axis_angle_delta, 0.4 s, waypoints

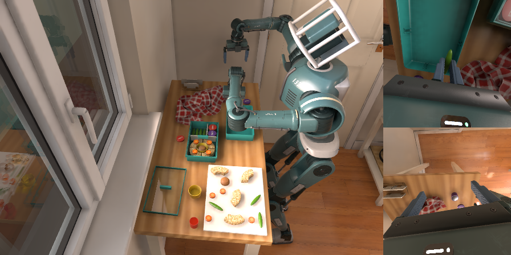R 359 -402 153, 0 -1 -100, -98 -19 1, 110. L 370 -88 65, 1 1 -100, 100 -1 1, 14. Base. Camera 438 1136 1099, 9 -71 -70, -100 -10 -3

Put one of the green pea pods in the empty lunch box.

right position: 0.0 0.1 0.0
left position: 0.0 0.0 -1.5; gripper: 1.2
base: -0.1 0.0 0.0
